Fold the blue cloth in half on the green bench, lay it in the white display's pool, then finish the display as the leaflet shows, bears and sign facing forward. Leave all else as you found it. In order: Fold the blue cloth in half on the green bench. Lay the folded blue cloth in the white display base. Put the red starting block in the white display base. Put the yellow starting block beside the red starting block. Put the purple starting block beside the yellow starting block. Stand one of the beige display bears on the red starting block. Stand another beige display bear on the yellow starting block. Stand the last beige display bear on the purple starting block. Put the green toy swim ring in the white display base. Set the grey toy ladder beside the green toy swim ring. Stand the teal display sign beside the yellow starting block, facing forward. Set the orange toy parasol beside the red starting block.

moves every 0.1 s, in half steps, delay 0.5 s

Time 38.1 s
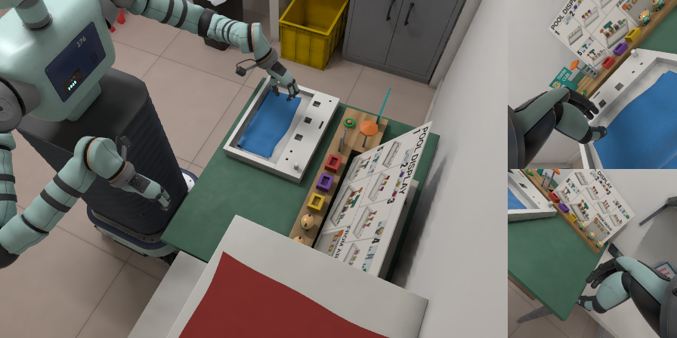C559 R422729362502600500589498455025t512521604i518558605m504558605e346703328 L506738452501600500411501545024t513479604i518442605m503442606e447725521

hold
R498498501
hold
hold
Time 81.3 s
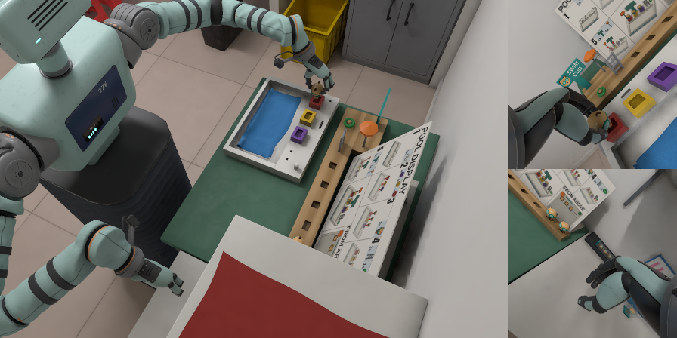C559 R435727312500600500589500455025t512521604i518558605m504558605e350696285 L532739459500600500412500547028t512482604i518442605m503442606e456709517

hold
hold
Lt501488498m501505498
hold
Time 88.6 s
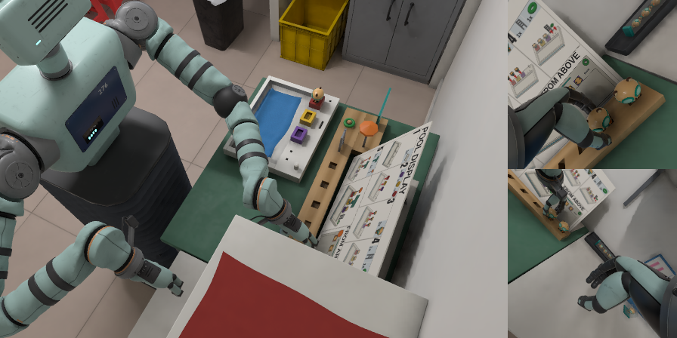C559 R435727312500600500589500455025t512521604i518558605m504558605e350696285 L509752342500600500410500544048t513491605i517431605m504431605e469709426

Lt500496500i500505500m500504500
Lt500495500i500505500m500504500
Lt500500499i500501500m500505500
Lt500495499i500503499m499500500
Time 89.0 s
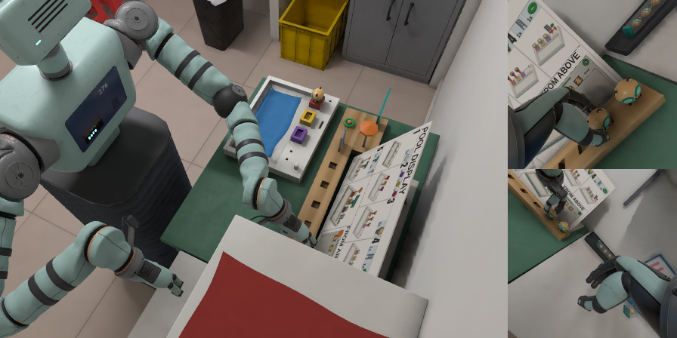C559 R435727312500600500589500455025t512521604i518558605m504558605e350696285 L509752342500600500410500544036t513486605i517437605m504437605e469709426

Lt500491498i500505498m500501499
L497494503t501487498i500508498m500501499
L497476503m500503499
L499456509
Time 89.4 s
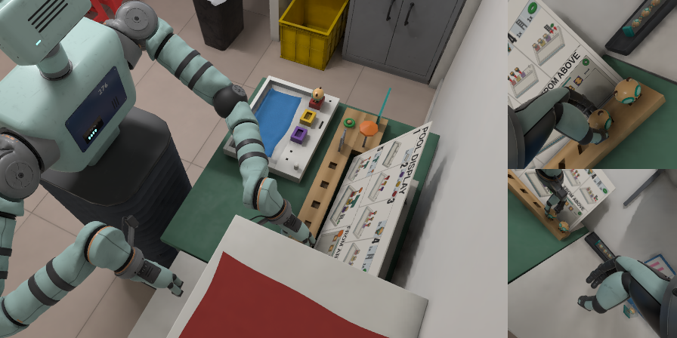C559 R435727312500600500589500455025t512521604i518558605m504558605e350696285 L509752342500600500410500544030t513483605i517441606m504441605e469709426

L503444533
L509444561e529498553
L514456583e531506572
L515474596e526516582
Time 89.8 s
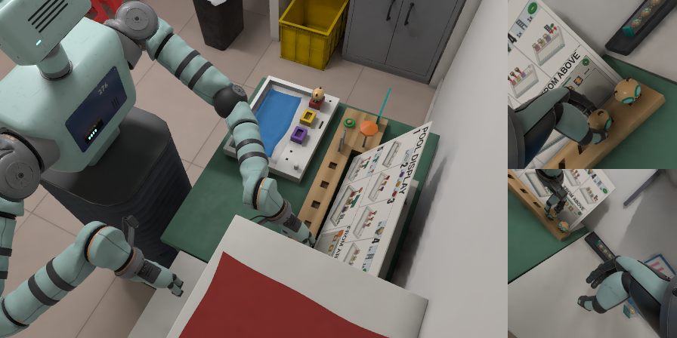C559 R435727312500600500589500455025t512521604i518558605m504558605e350696285 L508752342500600500410500544028t512482604i518442605m504442605e469710426

L515486600e520518587
L515490600501502502500
L515492602
L515492602
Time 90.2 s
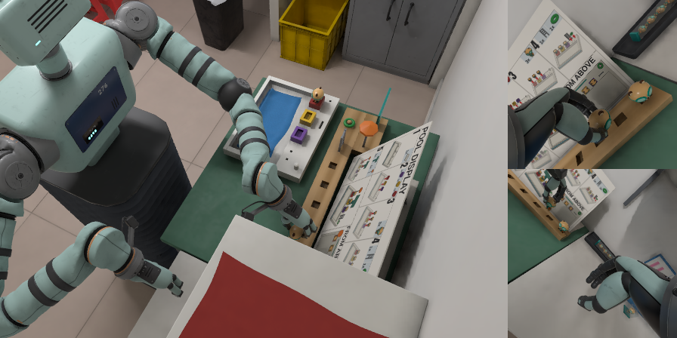C559 R435727311500600500589500455025t512521604i518558605m504558605e350696285 L510741349501600499410501544027t513482605i518441605m503442605e474709433

L515492600
L515494600
L515494602503502501500
L515492600
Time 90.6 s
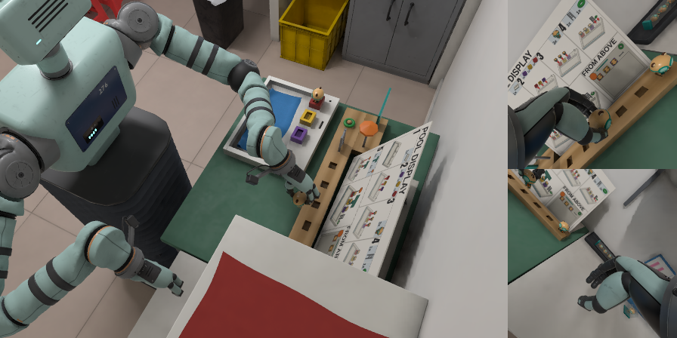C559 R435727312500600500589500455025t512521604i518558605m504558605e350696285 L513737370501600499411501545027t513482605i518442605m503442605e478712453

L515492600
L515492602
L515492600
L516494598501502502500
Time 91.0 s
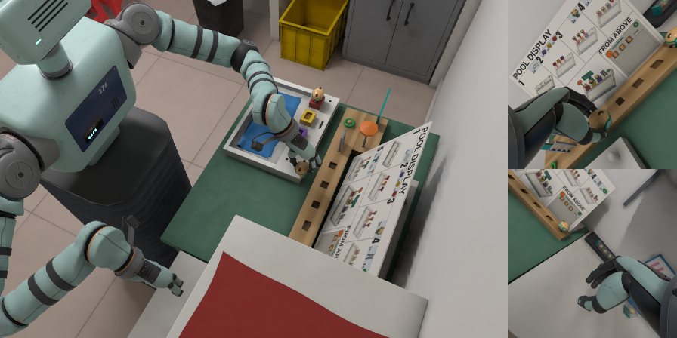C559 R435727312500600500589500455025t512521604i518558605m504558605e350696285 L516736392501600499411501545027t513482605i518442605m503442605e478714473

L516498598
L515502596
L512510578
L506516554
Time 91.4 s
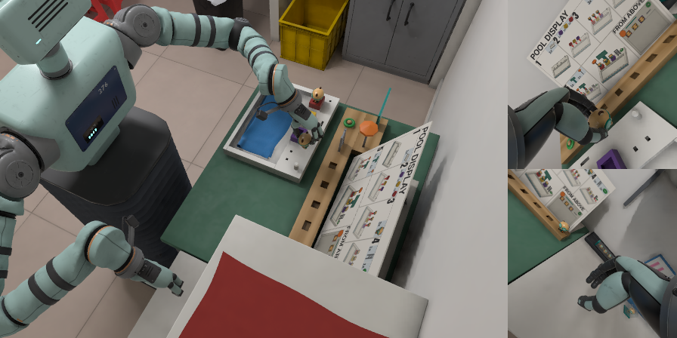C559 R435727312500600500589500455025t512521604i518558605m504558605e350696285 L519735414501600499411501546027t513482605i518442605m503442605e473710493

L502516530
L500514511
hold
hold
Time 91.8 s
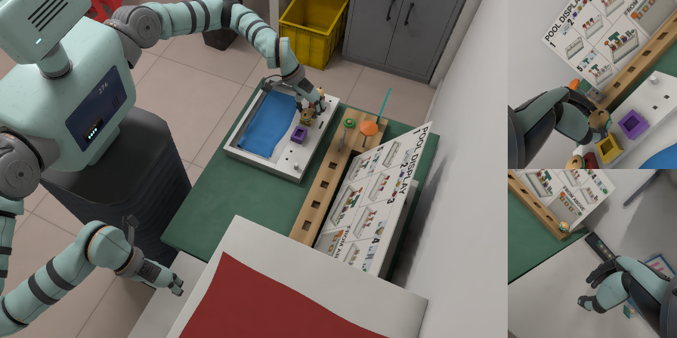C559 R435727312500600500589500455025t512521604i518558605m504558605e350696285 L522735433500600499412500547027t513482605i518442605m503442605e465705510

hold
hold
hold
hold
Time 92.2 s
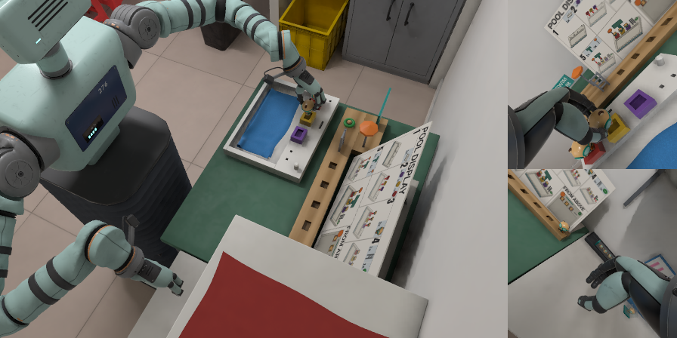C559 R435727312500600500589500455025t512521604i518558605m504558605e350696285 L524739443500600500412500547027t513482605i518442605m503442605e461704515

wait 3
L497498499
hold
L497496499
hold
hold
L502500499503498507500
L504502500506494515500
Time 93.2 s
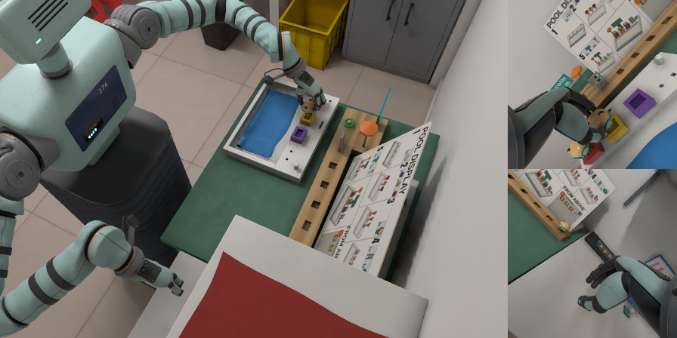C559 R435727312500600500589500455025t512521604i518558605m504558605e350696285 L524739443500600500412500547027t513482605i518442605m503442605e461705515

L504502500506494513500
L503500501504496509500
hold
hold
hold
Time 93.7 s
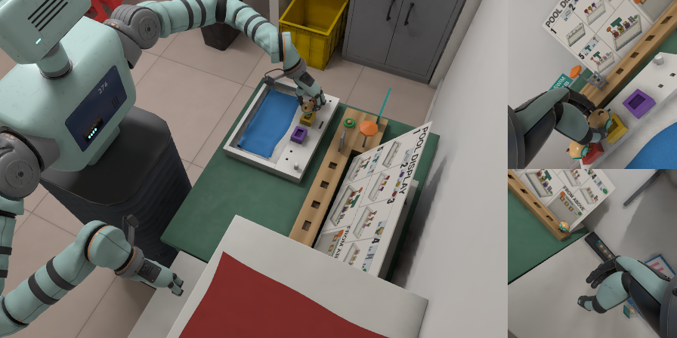C559 R435727312500600500589500455025t512521604i518558605m504558605e350696285 L524740443497600501411497546027t513482605i518442605m503442605e462704514

hold
hold
L497502499501500502500
L498506501502500504500
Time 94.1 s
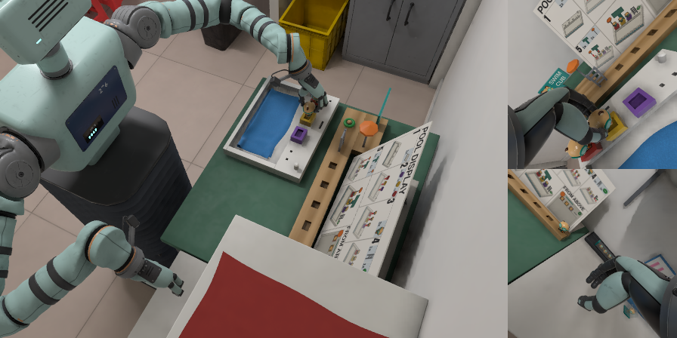C559 R435727312500600500589500455025t512521604i518558605m504558605e350696285 L525740443490599504410489543027t513482605i518442605m503442605e465703511

L498508501
L498508501
L498508501
L498508501
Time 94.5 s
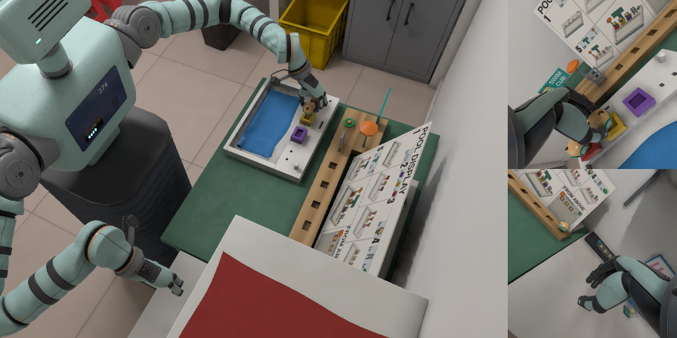C559 R435727312500600500589500455025t512521604i518558605m504558605e350696285 L525740443490599504410489543027t513482605i518442605m503442605e465703511

hold
hold
hold
hold
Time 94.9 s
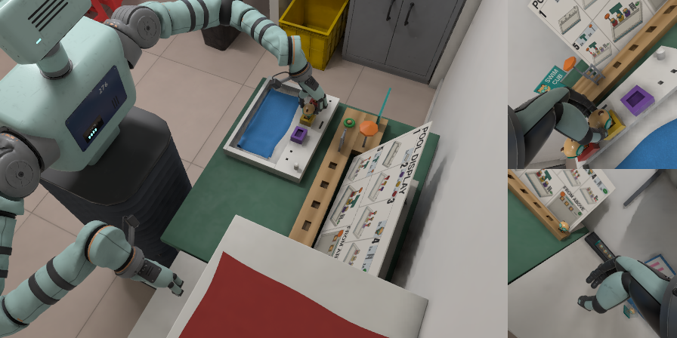C559 R435727312500600500589500455025t512521604i518558605m504558605e350696285 L525743443488599504411487543027t513482605i518442605m503442605e465704511

L498498501
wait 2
Lt501495499i499504499m500502499
Lt501500500i500501500m500501500
Lt500501500i500499500m500499500
Lt500501500i500498500m500498500
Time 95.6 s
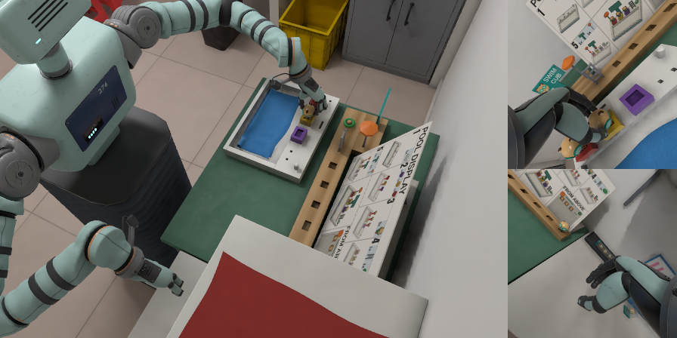C559 R435727312500600500589500455025t512521604i518558605m504558605e350696285 L525744443488599504411487543027t513482605i518442605m503442605e465705511

Lt500502500i500497500m500497500
Lt500503500i500497500m500496500
Lt500508500i500492500m500491500
Lt500507500i500492500m500491500
Lt500505500
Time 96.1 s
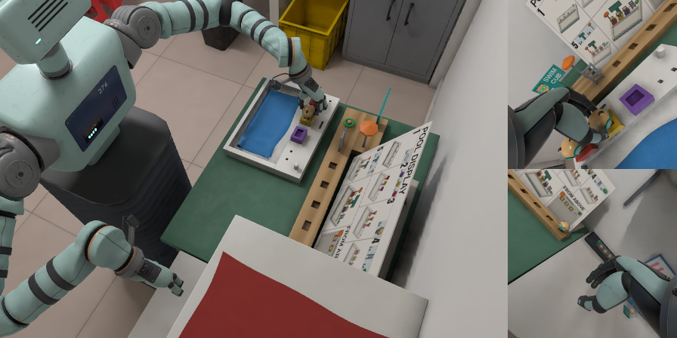C559 R435727312500600500589500455025t512521604i518558605m504558605e350696285 L525744443488599504411487543030t513483605i518441605m503442605e465705511

hold
hold
hold
L498484501e503502497
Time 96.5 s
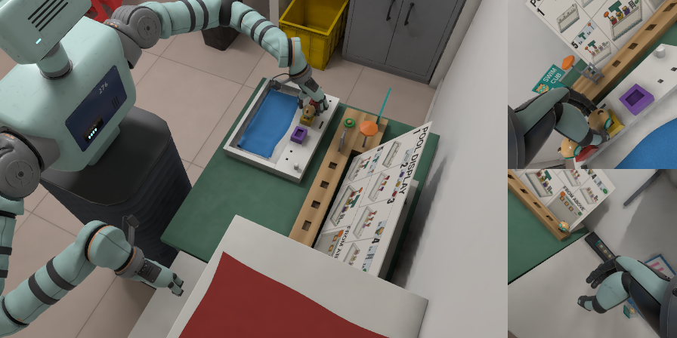C559 R435727312500600500589500455025t512521604i518558605m504558605e350696285 L525744443488599504411487543040t513488605i518435605m503435605e465705511

L498462501
L497438499
L497414493
L492420471
L485450439499500498500
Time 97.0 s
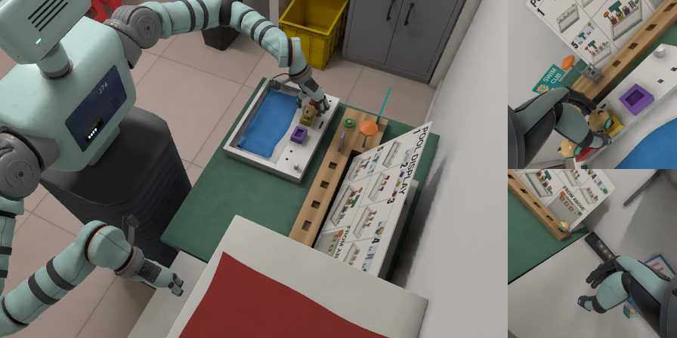C559 R435727312500600500589500455025t512521604i518558605m504558605e350696285 L525744443488599504411487543048t513491605i518431605m503430605e465705511

L481480415
L479498405498500496500
L477506401e532528421
L475508400498502496500e527530417
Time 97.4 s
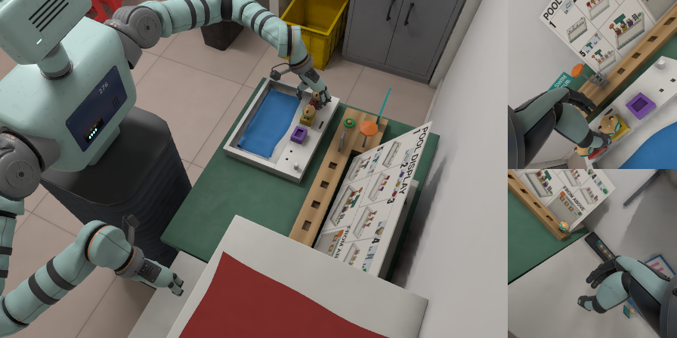C559 R435727312500600500589500455025t512521604i518558605m504558605e350696285 L524732442488599504411488543048t513491605i518431605m503430605e467699511

L475508400e522524414
L475508402498500496500
L477508401
L477510401497500497500
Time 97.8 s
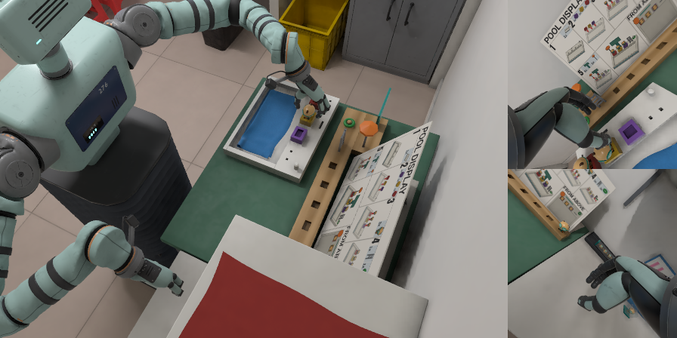C559 R435727312500600500589500455025t512521604i518558605m504558605e351696285 L521726425490599504410489543048t513491605i518431605m503430605e475698500

L478510403496500495500
L476508404
L476508404498500496500
L477508401498500494500
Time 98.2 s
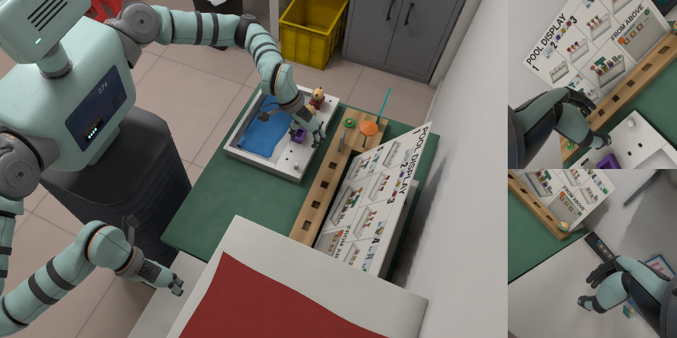C559 R435727312500600500589500455025t512521604i518558605m504558605e350696285 L517728403492600504410491543048t513491605i518431605m503430605e481703481

L477510401
L476510404497502497500
L476508404496502495500
L478508403496500495500
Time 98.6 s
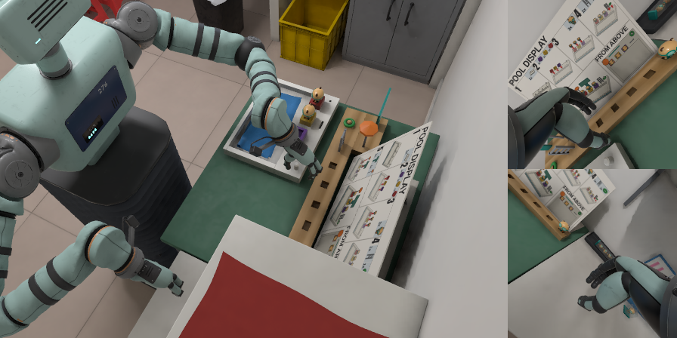C559 R435727312500600500589500455025t512521604i518558605m504558605e350696285 L512731380494600503410493543048t513491605i518431605m503430605e482705461

L479508405
L479510405497500497500
L482516418496500495500
L487528445
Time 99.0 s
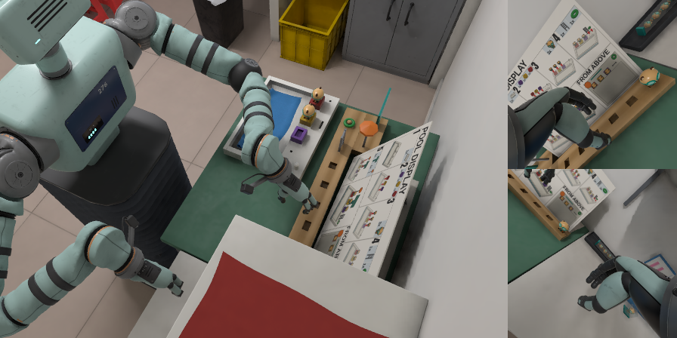C559 R435727312500600500589500455025t512521604i518558605m504558605e350696285 L508734357496600503410495544048t513491605i518431605m503430605e479704440

L492530471
L499522492
L501512502
L500504504
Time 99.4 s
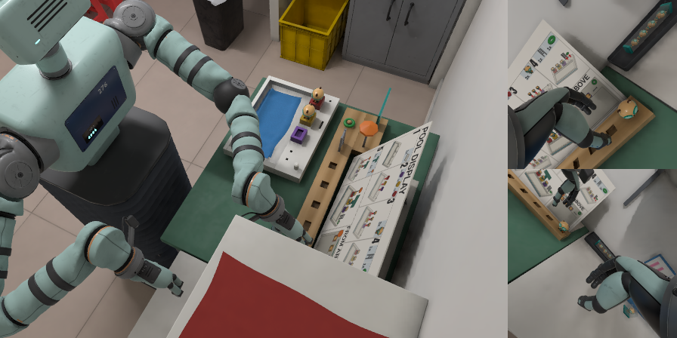C559 R435727312500600500589500455025t512521604i518558605m504558605e350696285 L503736335498600502410498544048t513491605i518431605m503430605e470698419

hold
hold
hold
hold
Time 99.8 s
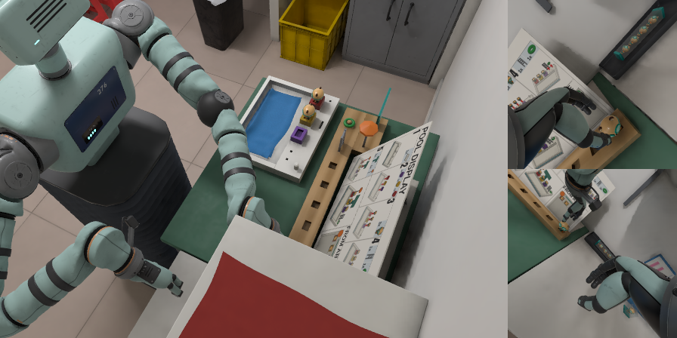C559 R435727312500600500589500455025t512521604i518558605m504558605e351696285 L501742326500600501410499544048t513491605i518431605m503430605e462696410

hold
hold
L499496507
hold
hold
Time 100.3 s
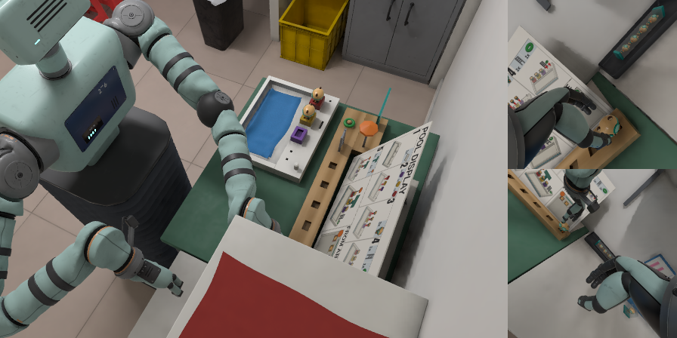C559 R435727312500600500589500455025t512521604i518558605m504558605e350696285 L501743326500600500410500544048t513491605i518431605m503430605e462696410

hold
L495508504
L495520504
L497528503
L497528503
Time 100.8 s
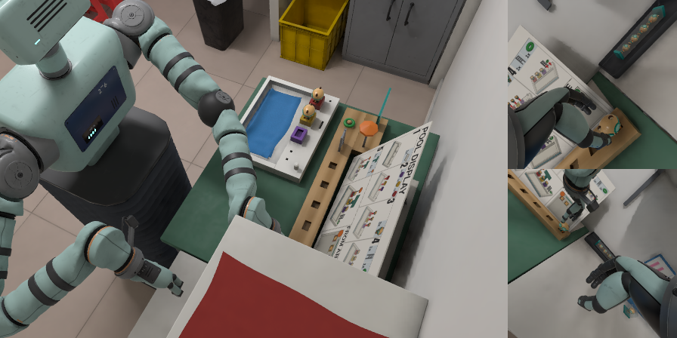C559 R435727312500600500589500455025t512521604i518558605m504558605e350696285 L502743327500600500410500544048t513491605i518431605m503430605e462697410

L498522505
L498512505e498498496
L500504504e500494496
L500498504
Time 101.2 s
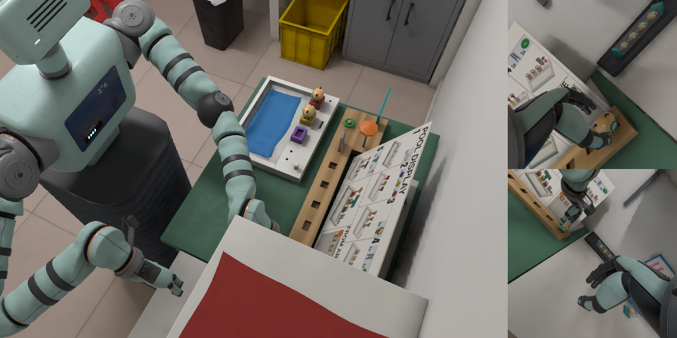C559 R435727312500600500589500455025t512521604i518558605m504558605e350696285 L501747327500600500410500544048t513491605i518431605m503430605e462698410

hold
hold
Lt500496500i500503500m500503500
Lt500493500i500505500m500505500
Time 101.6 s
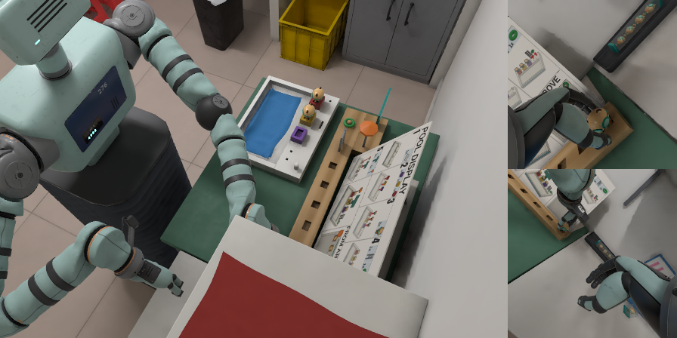C559 R435727312500600500589500455025t512521604i518558605m504558605e350696285 L501752327500600500410500544048t513491605i518431605m503430605e461699409

Lt500494500
Lt500495500i500505500m500505500
Lt500496500i500505500m500505500
Lt500496500i500505500m500505500
Lt500496500i500505500m500505500
Lt500495500i500505500m500505500
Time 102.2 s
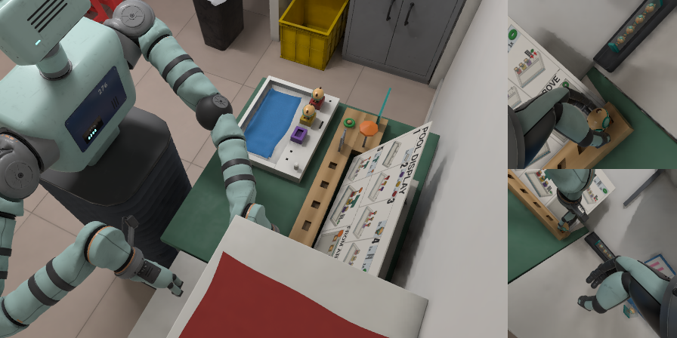C559 R435727312500600500589500455025t512521604i518558605m504558605e350696285 L501752327500600500410500544041t513487605i518434605m503433605e461699409

Lt500500499i500501500m500505500
Lt500496499i500503499m501500500
Lt500491498i500505498m500500499
Lt501488498i500506499m500501499
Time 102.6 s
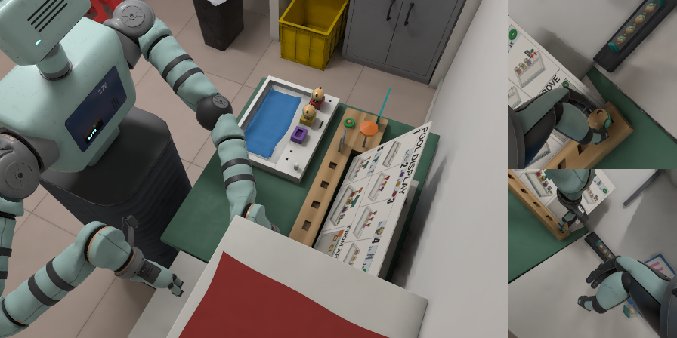C559 R435727312500600500589500455025t512521604i518558605m504558605e351696285 L501752327500600500410500544031t513483605i518439605m503439605e461699409

L497492503
L498472505t501490498i499506499m500503499
L500450511t501491498i499508498
L505442541
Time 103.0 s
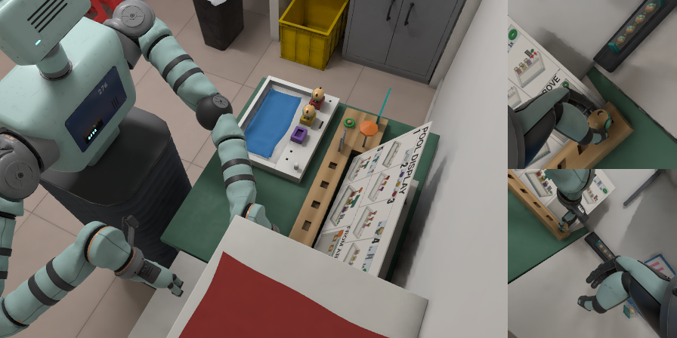C559 R435727312500600500589500455025t512521604i518558605m504558605e351696285 L501752327500600500410500544029t513483604i518441605m503441605e461699409

L509444577t501490498m500504499
L514460598500502500500e562522595
L516476608e553520599
L514486609m501503500
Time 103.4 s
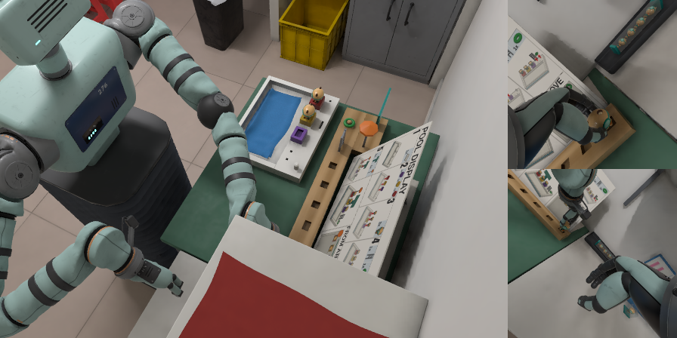C559 R435727312500600500589500455025t512521604i518558605m504558605e350696285 L501748327500600500410500544028t513480604i518440606m503440605e462698410

L514490609
L516492608
L517492610
L517492610501502502500
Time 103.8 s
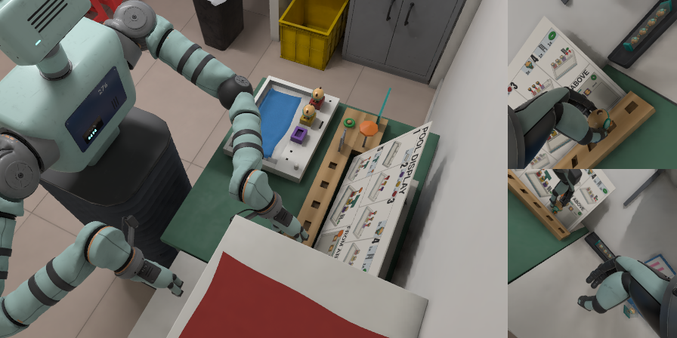C559 R435727312500600500589500455025t512521604i518558605m504558605e351696285 L504738344501600499410501544027t512481604i518441605m503441605e473702426

L517492610
L516492608
L514492609
L515492611503500501500
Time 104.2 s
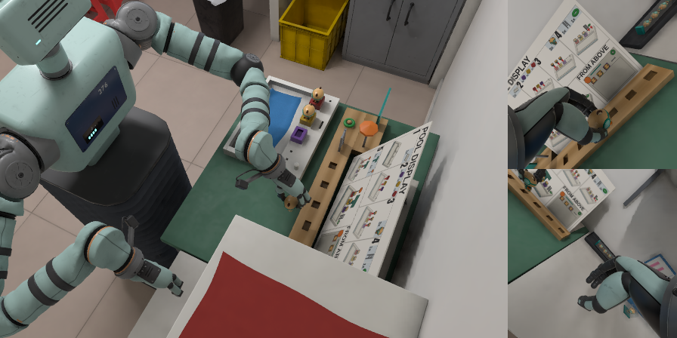C559 R435727312500600500589500455025t512521604i518558605m504558605e350696285 L506737364501600499410501545027t512481604i518441605m504441605e481706449

L517494610
L516496608501502502500
L514500605
L513508590
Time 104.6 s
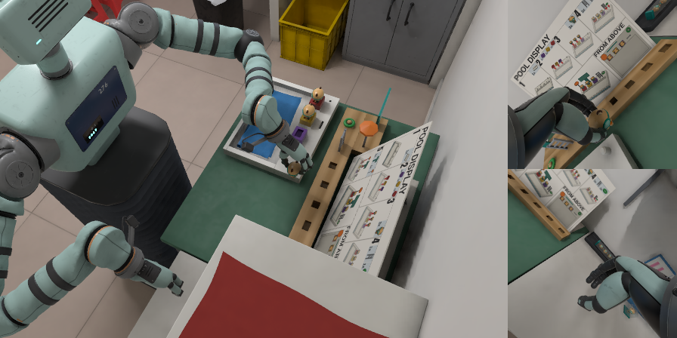C559 R435727312500600500589500455025t512521604i518558605m504558605e350696285 L510735391501600499411501545027t512481604i518441605m504441605e481707473

L510516570
L506518539
L502516514
L499508503502500499500
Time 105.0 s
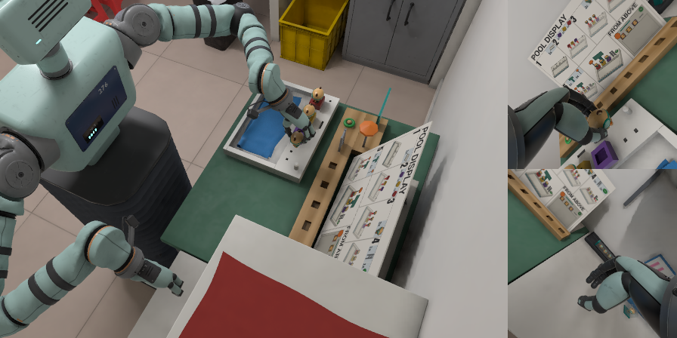C559 R435727312500600500589500455025t512521604i518558605m504558605e350696285 L514735415500600499411501546027t512481604i518441605m504441605e476702496

hold
hold
hold
Lt502489498m500503498
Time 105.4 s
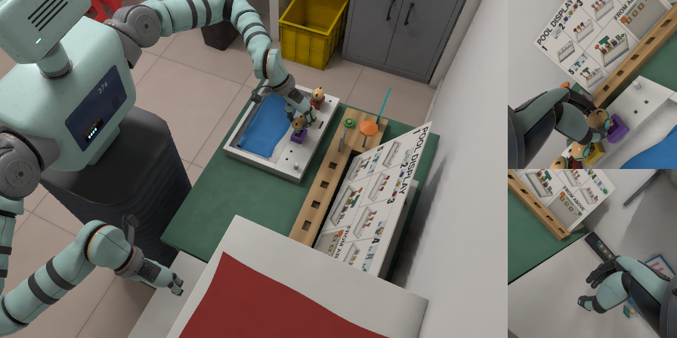C559 R435727312500600500589500455025t512521604i518558605m504558605e350696285 L516738427500600500411500546027t512481604i518441605m504441605e469699508

hold
hold
hold
hold
L497496499
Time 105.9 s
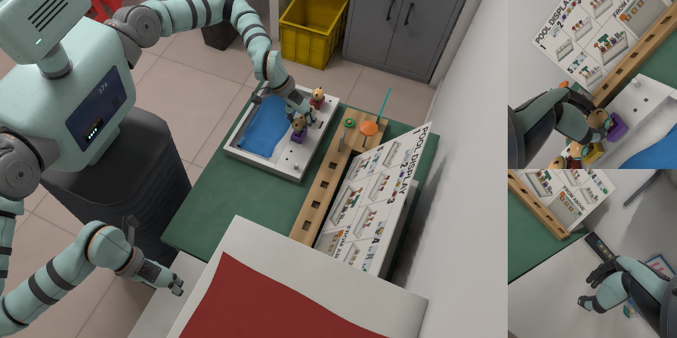C559 R435727312500600500589500455025t512521604i518558605m504558605e350696285 L516739427500600500411500546027t512481604i518441605m504441605e469699509

hold
L497498499
hold
hold
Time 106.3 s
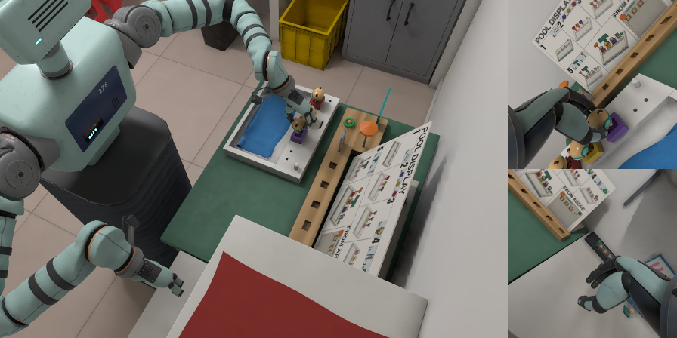C559 R435727312500600500589500455025t512521604i518558605m504558605e350696285 L516739427500600500411500546027t513481604i518441605m503441604e469699509

L503502501501498506500
L505506502501496513500
L503508503
L499512503
L496514502
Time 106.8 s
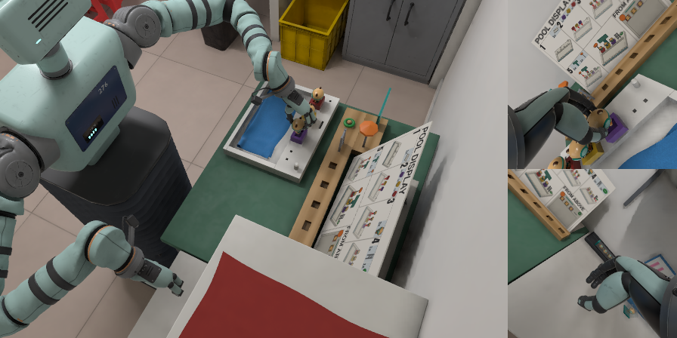C559 R435727312500600500589500455025t512521604i518558605m504558605e350696285 L515739427500600500411500546027t513481604i518441605m503441604e469699508

L498512501
hold
hold
hold
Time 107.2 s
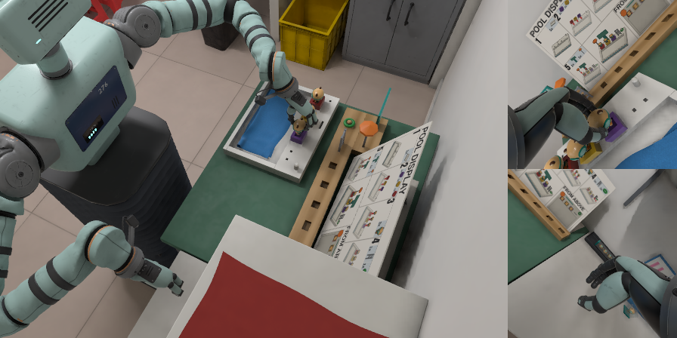C559 R435727312500600500589500455025t512521604i518558605m504558605e350696285 L516741427494600501411495545027t513481604i518441605m503441604e470699507

hold
hold
L498498501t500495499i500504499m500501500
Lt501500500i500501500m500501500
